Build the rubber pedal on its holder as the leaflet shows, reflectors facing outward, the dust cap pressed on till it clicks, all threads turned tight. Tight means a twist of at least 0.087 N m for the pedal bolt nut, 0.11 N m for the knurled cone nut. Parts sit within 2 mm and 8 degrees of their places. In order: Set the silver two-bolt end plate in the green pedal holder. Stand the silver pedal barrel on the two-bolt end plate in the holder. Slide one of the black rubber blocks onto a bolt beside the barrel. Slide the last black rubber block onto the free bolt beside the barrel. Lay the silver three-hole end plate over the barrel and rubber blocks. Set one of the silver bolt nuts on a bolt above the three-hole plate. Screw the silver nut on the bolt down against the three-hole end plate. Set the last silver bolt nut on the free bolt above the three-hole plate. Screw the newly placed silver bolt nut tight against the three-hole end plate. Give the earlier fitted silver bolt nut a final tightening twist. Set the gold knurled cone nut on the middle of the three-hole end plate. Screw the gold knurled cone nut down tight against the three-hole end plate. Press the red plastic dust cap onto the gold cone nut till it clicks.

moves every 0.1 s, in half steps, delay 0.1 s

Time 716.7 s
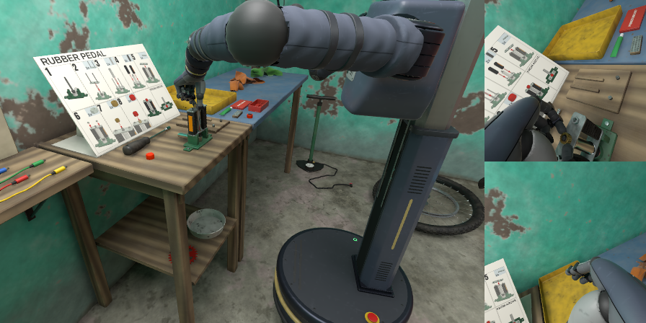C528 R497528545426557464452493588096t515488623i521606624m504606625r487607622l472604602e588560577 L464571459500600499558499418007t518469607i518439608m507455562r490457556l478459551e504511365

L502498500500420500500t500499500
L502500500500414500500
L502500500500410500500i500499500m500501502r500501502l500501502
L502500500500406500500m500501506r500502504e480492571
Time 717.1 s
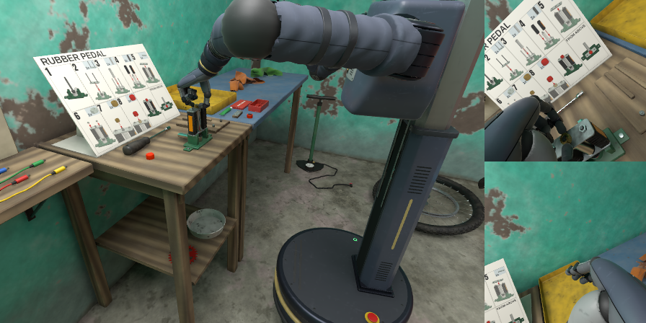C528 R497528545426557464452493588096t515488623i521606624m504606625r487607622l472604602e588560577 L465571459500600500594500467006t518469607i518439608m507455563r490457556l478459551e503509370

L502500500498404500500r500502504
L502500500498408500500m500500504l500500502
L502502501498418499500r500500502e490504577
L502502501498436499500
